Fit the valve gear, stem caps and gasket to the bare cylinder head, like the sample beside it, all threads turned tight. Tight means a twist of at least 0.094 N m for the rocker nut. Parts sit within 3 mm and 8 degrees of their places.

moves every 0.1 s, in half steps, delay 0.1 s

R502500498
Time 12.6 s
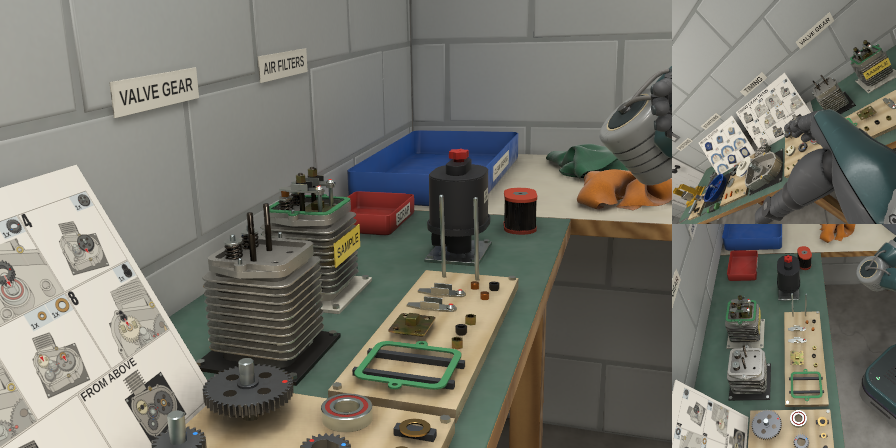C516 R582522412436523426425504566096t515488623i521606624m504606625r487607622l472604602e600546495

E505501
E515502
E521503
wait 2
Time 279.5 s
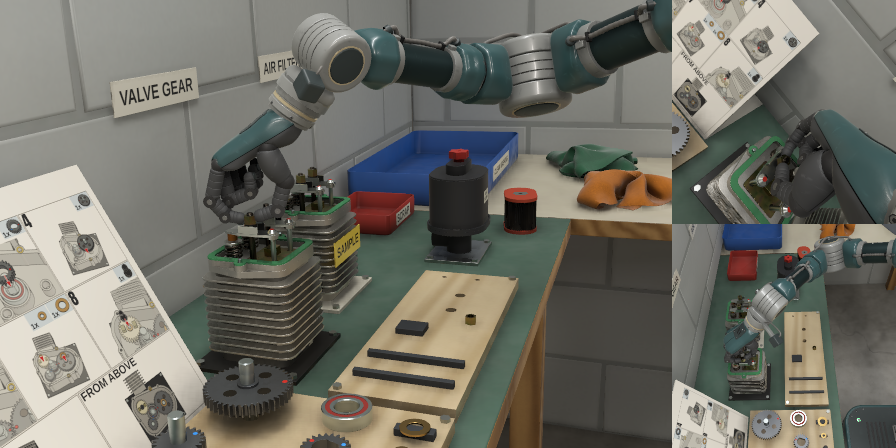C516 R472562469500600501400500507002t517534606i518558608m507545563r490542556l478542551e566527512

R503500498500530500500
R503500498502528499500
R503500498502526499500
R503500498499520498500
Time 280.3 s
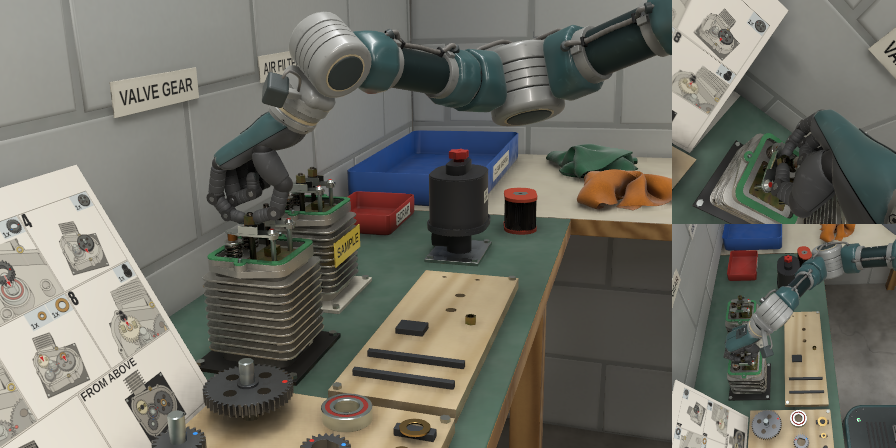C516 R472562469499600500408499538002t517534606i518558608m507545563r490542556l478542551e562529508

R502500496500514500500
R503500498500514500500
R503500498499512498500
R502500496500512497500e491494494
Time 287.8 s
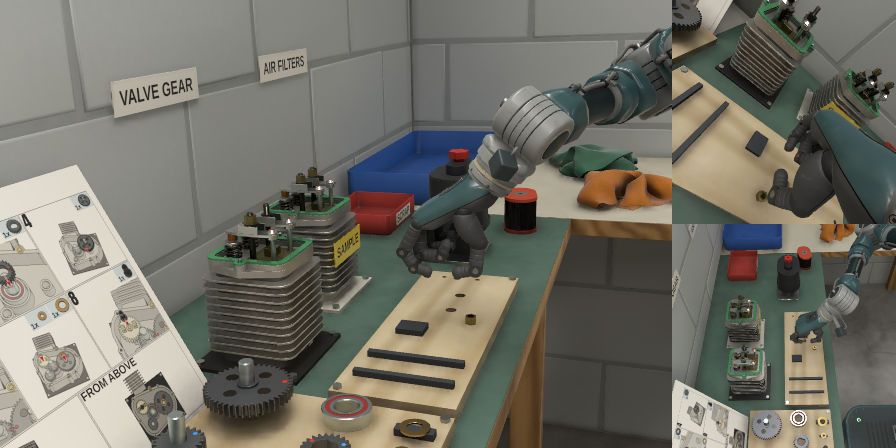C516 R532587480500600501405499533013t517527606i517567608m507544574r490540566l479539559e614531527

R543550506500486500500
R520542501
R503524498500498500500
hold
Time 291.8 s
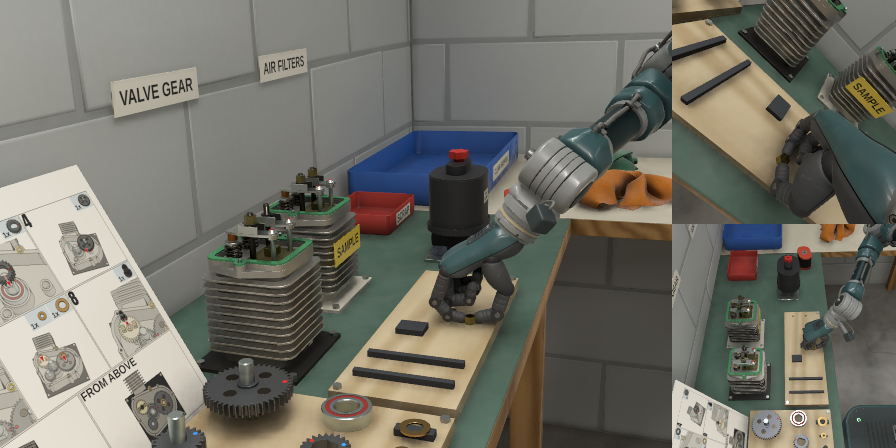C516 R539603481500600501403500525002t518534606i519558607m507544569r490540561l479539556e623530527

R493484497m500500497l500501498
R481466497
R452440497501500502500i500496498m500501498r500501499l500501498
R426422496
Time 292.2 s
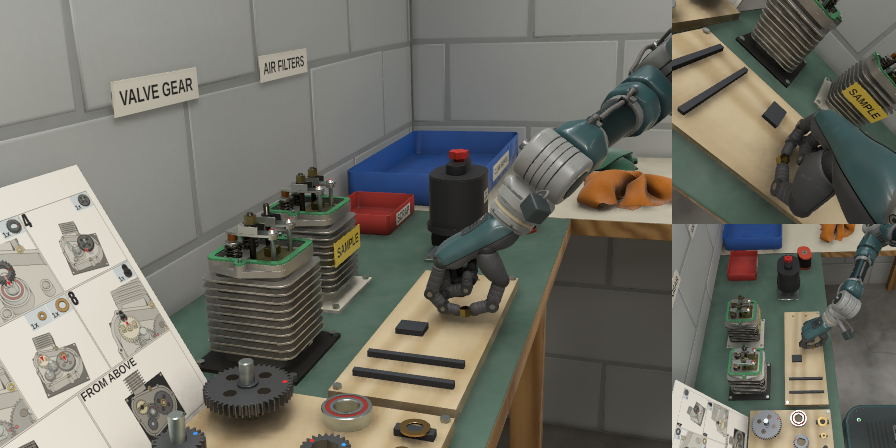C516 R537600481500600501403500525002t518534606i519558608m507544566r490540559l478540553e622530527

R411410494501500502500
R405406493r500501499
R405404493501500504500e418486498
R408404494
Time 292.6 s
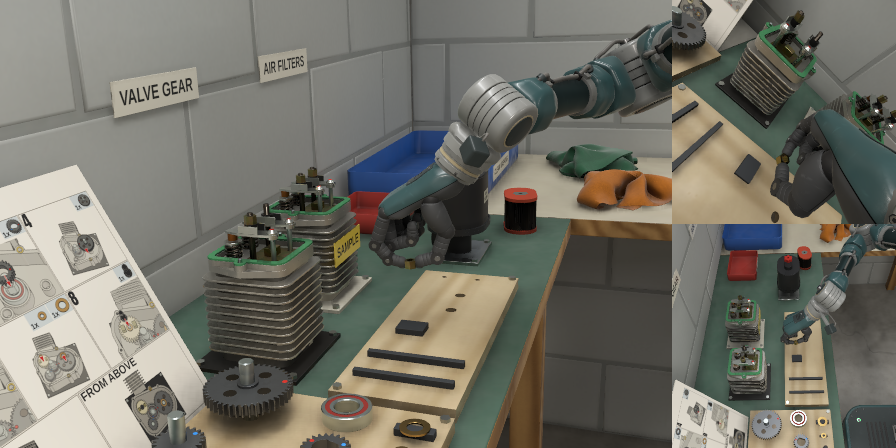C516 R518580481499600501403499525002t518534606i518558608m507545565r490541558l478541552e608530527

R408406494
R408410494501498502500
R405420493502498503500
R405436493
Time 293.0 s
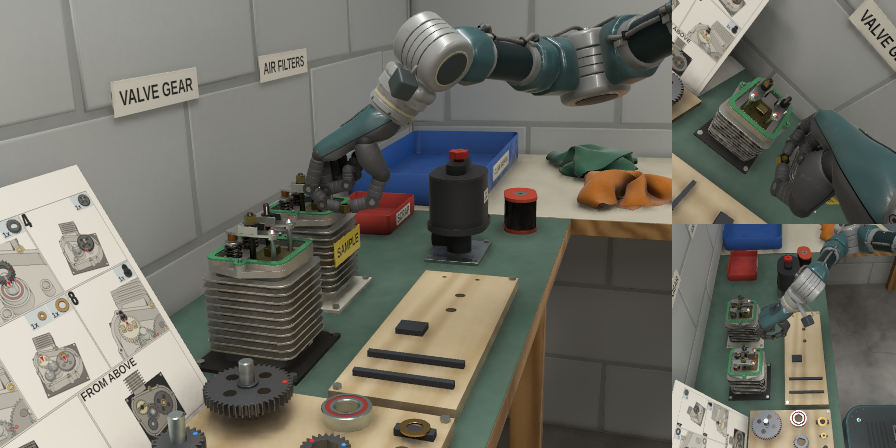C516 R500563480498600501403497525002t518534606i518558608m507545565r490541558l478541552e590526525

R405462493
R411488494501500504500
R438512495e460500477
R468526496
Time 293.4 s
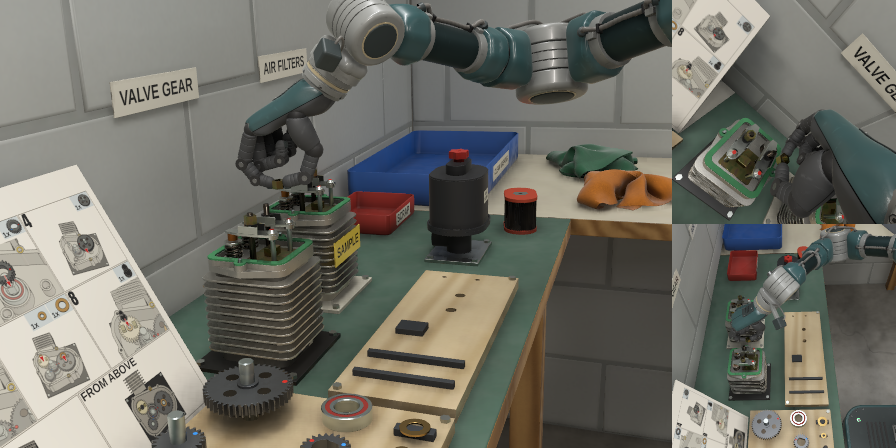C516 R480554479496600501403496524002t518534606i518558608m507545565r490541558l478541552e574524518

R491520497
hold
hold
hold
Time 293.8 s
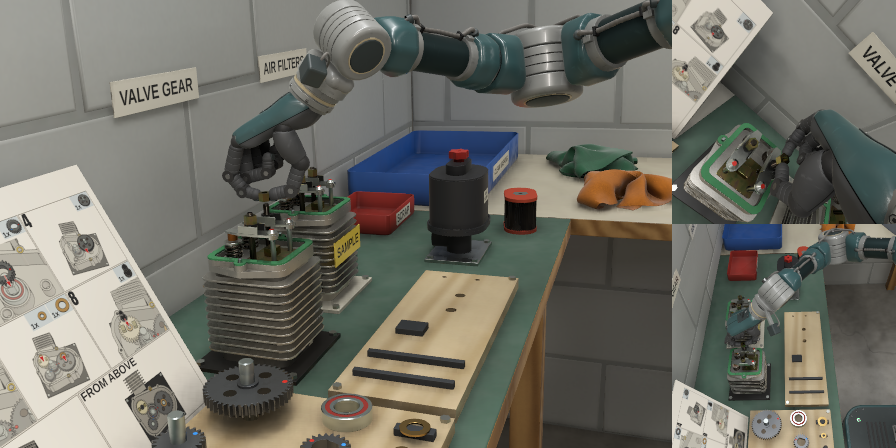C516 R476558479495600502403495524002t518534606i518558608m507545565r490541558l478541552e571525517

hold
R502504499
R503508500500502503500
R503512500
R502512499501500502500
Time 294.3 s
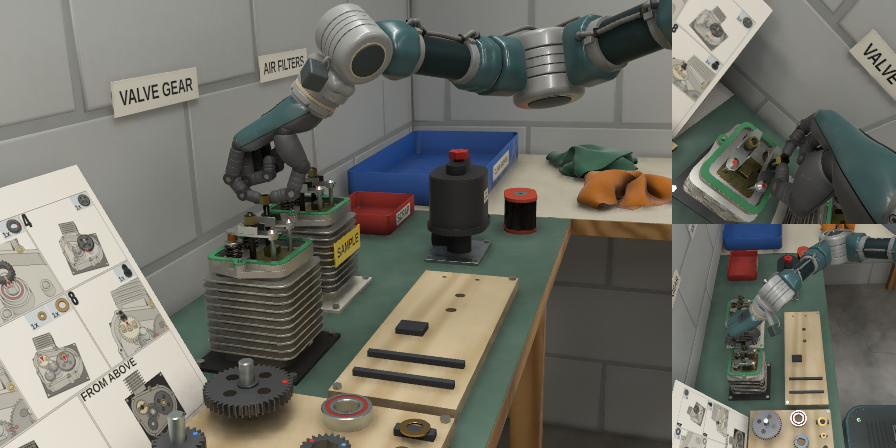C516 R476559479494600501403494525002t518534606i518558608m507545565r490541558l478541552e572525517

R500510497
R499508496
R500504497
hold
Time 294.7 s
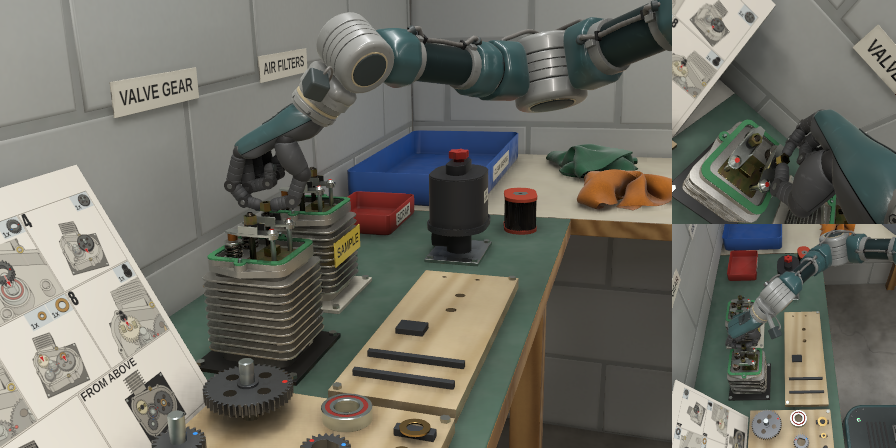C516 R476561479494600502403494525002t518534606i518558608m507545565r490541558l478541552e572527517

hold
R500504497498500494500
R500504497496500488500
R500504497498500490500
hold
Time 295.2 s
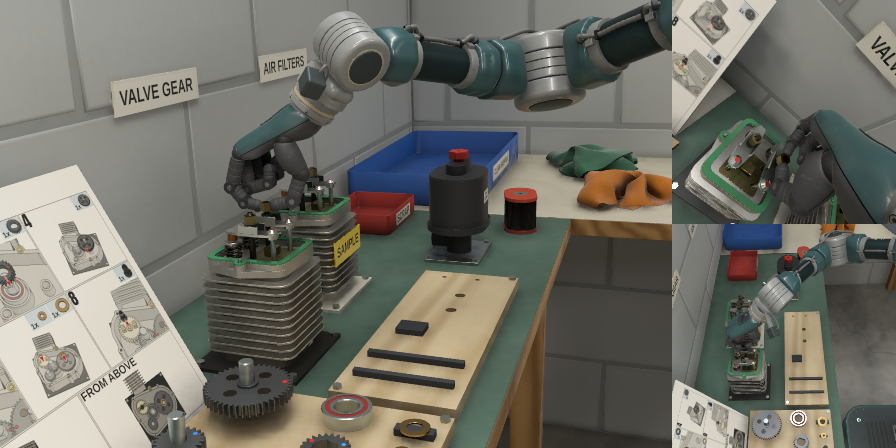C516 R476561479498600501403498525002t518534606i518558607m507545565r490541558l478541552e571526516

hold
Rt501504498m500500501r500500501
Rt500500499i500502499m500500502r500500502l500500501
Rt500498500i500505500m500500503l500499502
Rt498498500i503504500r500499502l500499503
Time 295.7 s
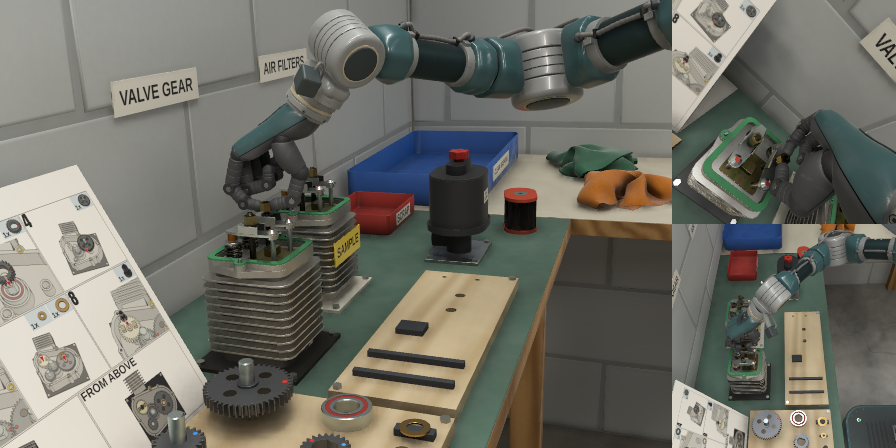C516 R476562479500600500403500525003t518534605i518559607m507545566r490541559l478541553e571526516

Rt494499500i506501500m500500502r500499502
Rt491501500i509498500m500500502r500500502
R502498496t491502500i507497500m500500502r500500502l501500501
Rt495503500i503496500m500500502l501500501
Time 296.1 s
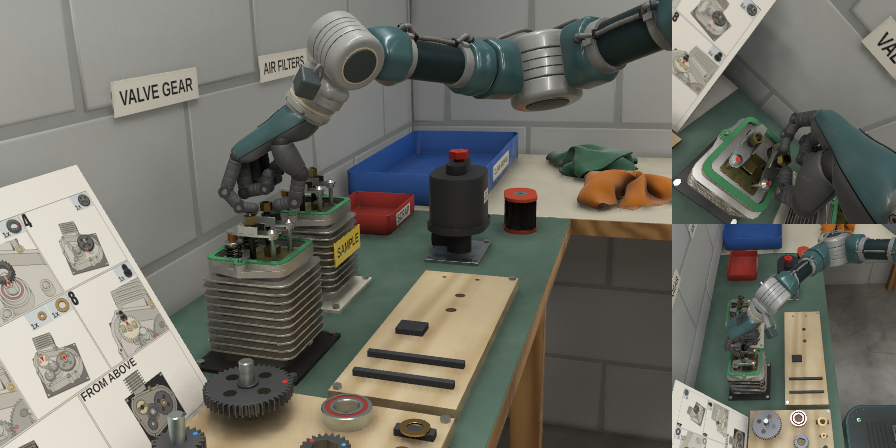C516 R476562479500600500403500525005t511533606i526560607m507545569r490541561l478540555e571526516

Rt501505499i499494499r500500502
Rt504507499i496493499l500500501
Rt506505499i496494498m500500501
hold
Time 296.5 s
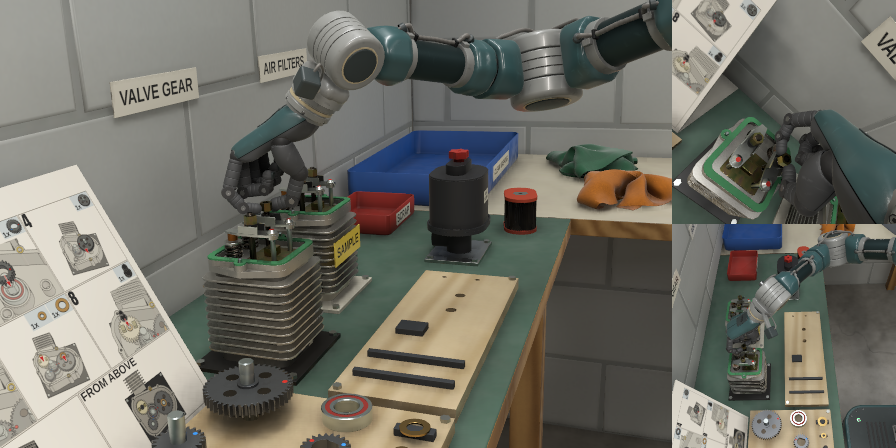C516 R476562479500600500403500525000t510537605i527556607m507545570r490541563l479540556e571526516

hold
Rt504503498i496496497
Rt505503498l500500501
Rt505503498i495496497
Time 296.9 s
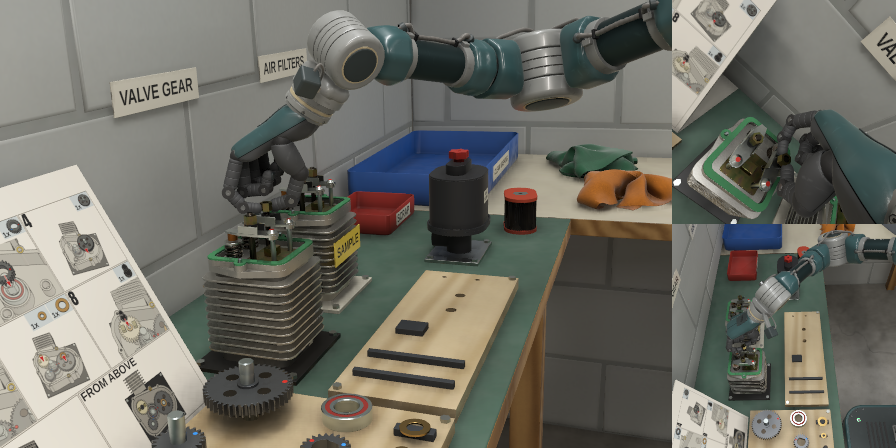C516 R476562479500600500403500525000t512536606i525556608m507545571r490541564l478540557e571526516

Rt506504498r500500501
Ri497496498
Rt505504498m500500501
Rt503499500i499500500
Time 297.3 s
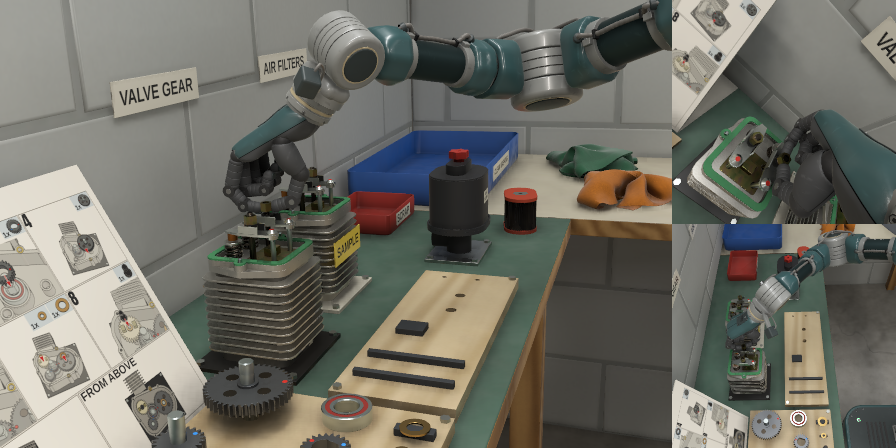C516 R476562479500600500403500525002t517535606i519558608m507545571r490541564l478540558e571526516

Rt502499499i499502499
Rt501498499i499504499
Rt500498499i500503499
Rt496499500i504502500
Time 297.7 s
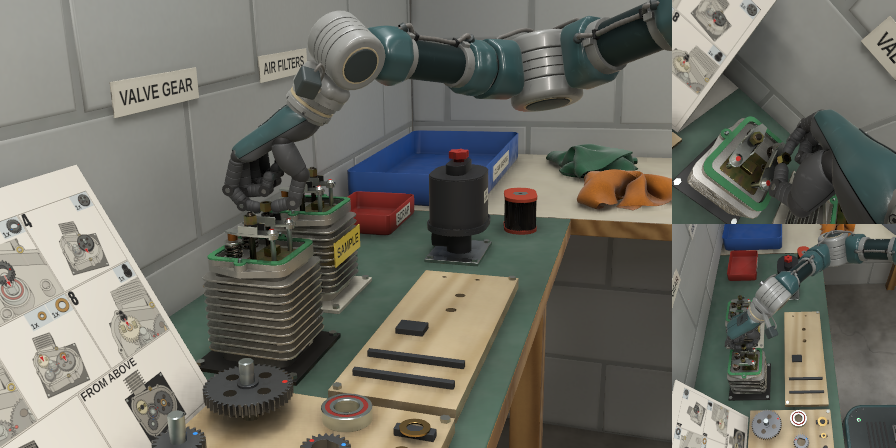C516 R476562479500600500403500525005t519533606i518561607m507545572r490541564l478540558e571526516

Rt491501500i508499500
Rt489502500i509497500
Rt493503500i506496500
Rt498504500i501495500
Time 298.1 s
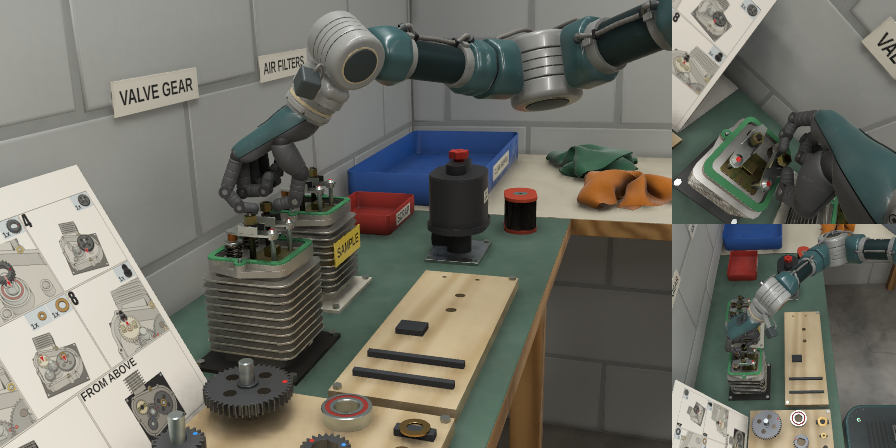C516 R476562479500600500403500525004t509533606i527560607m507545572r490541564l478540558e571526516

Rt503506499i497493499
Rt505507499i496493498
Rt505504499
Ri497496498
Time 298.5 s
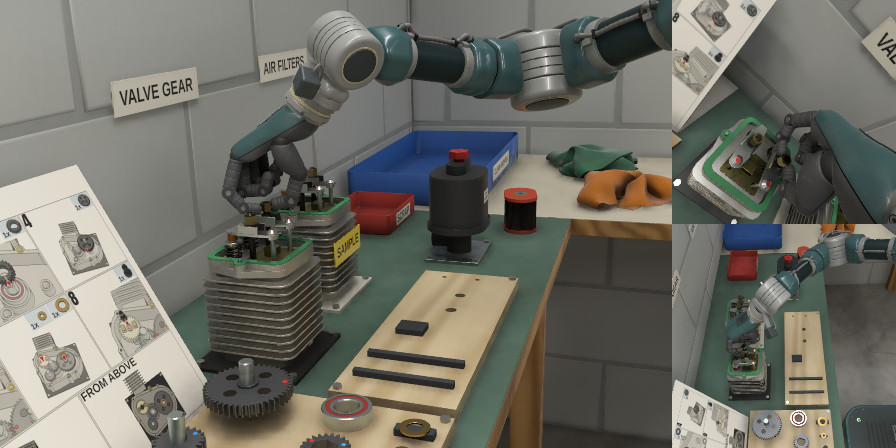C516 R476562479500600500403500525000t510537606i526555607m507545572r490541564l478540558e571526516

Rt505503498i496496497
Rt505503498
Rt506503498i496496497
Rt506503498i496496497
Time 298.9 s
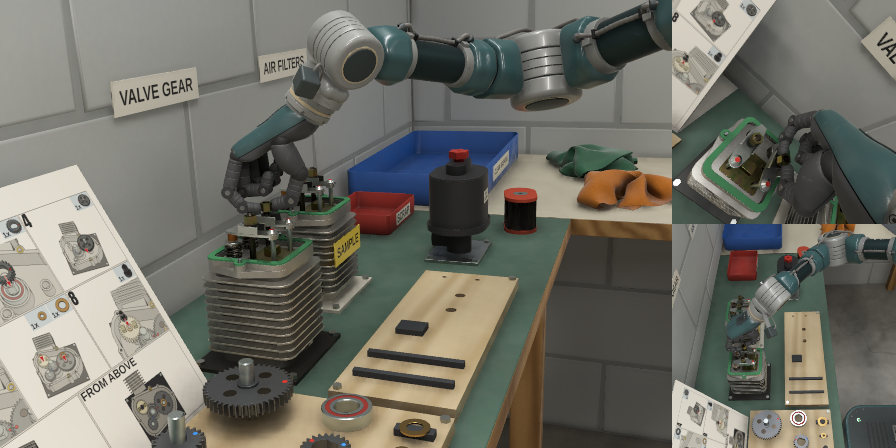C516 R476562479500600500403500525000t512536606i524557608m507545572r490541564l478540558e571526516

Rt506503498
Rt506504498i498495498
Ri499495498
Rt503499500i499501500
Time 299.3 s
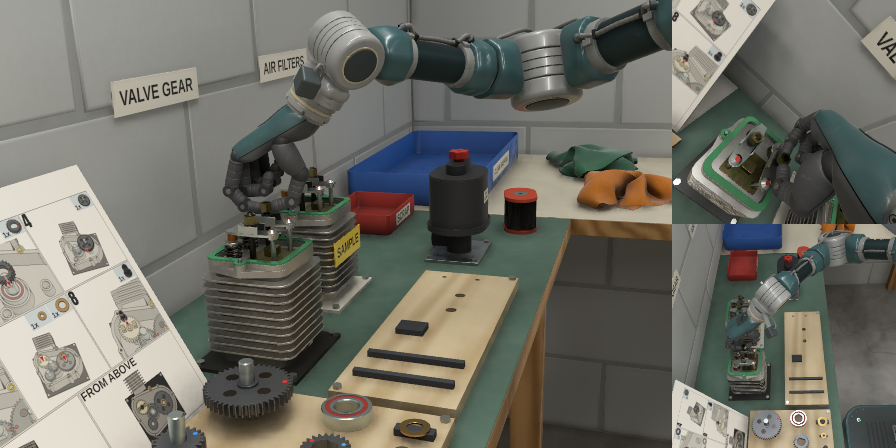C516 R476562479500600500403500525002t517534606i519558608m507545572r490541564l478540558e571526516

Rt502498499i499504499
Rt501498499
Rt497498499i502503499
Rt492500500i506500500
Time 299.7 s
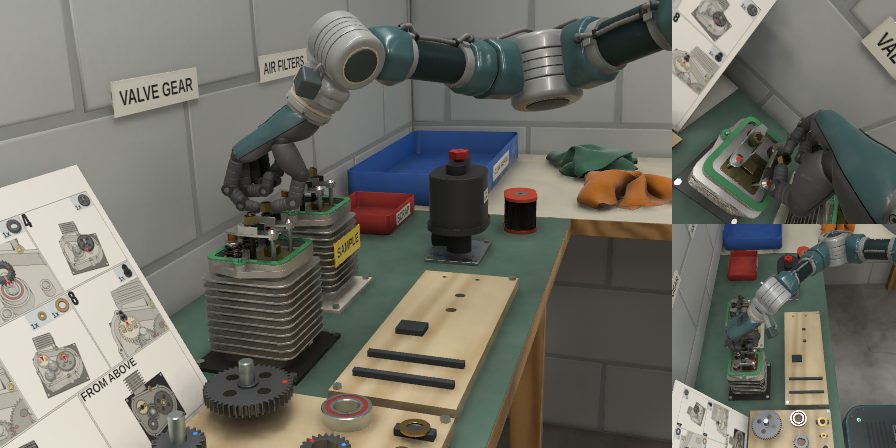C516 R476562479500600500403500525005t519533606i518561607m507545572r490541564l478540558e571526516

Rt489501500i509497500
Rt491502500i508496500
Rt496503500i503495500
Rt502506499i499494499
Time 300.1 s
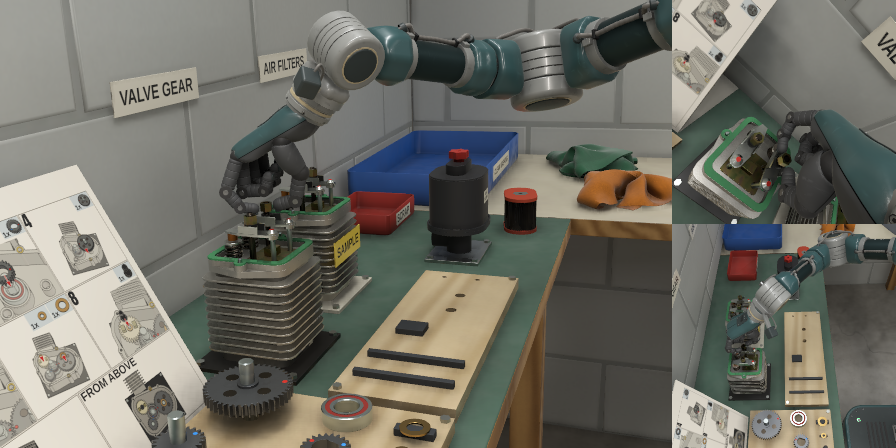C516 R476562479500600500403500525004t508533605i528559607m507545572r490541564l478540558e571526516

Rt505507499i496493498
Rt505505499i496494498
hold
Rt504503499i496496498
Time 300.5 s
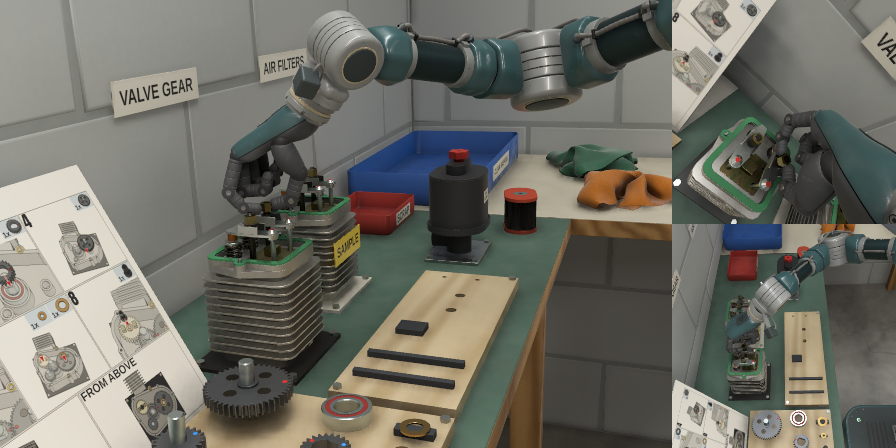C516 R476562479500600500403500525000t510537606i526556607m507545572r490541564l478540558e571526516

Rt505503498
Rt506503498i496496497
Rt507503498i496496497
Ri496496497
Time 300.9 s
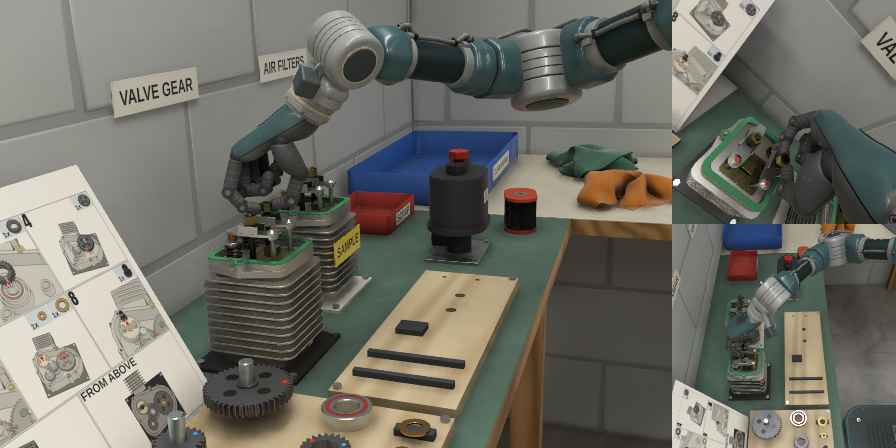C516 R476562480500600500403500525000t513536606i523557608m507545572r490541564l478540558e571526516

Rt506504498i497496498
Rt505504498
Rt503499500i499501500
Rt503498500i500504500
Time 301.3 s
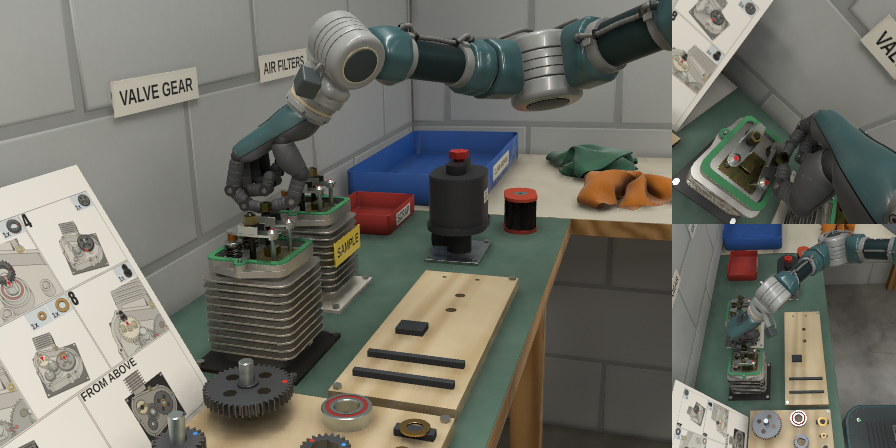C516 R476562480500600500403500525001t517535606i519557607m507545572r490541564l478540558e571526516

Rt502497500i499505500
Rt500498500i501504500
Rt495499500i505501500
Rt491501500i509498500
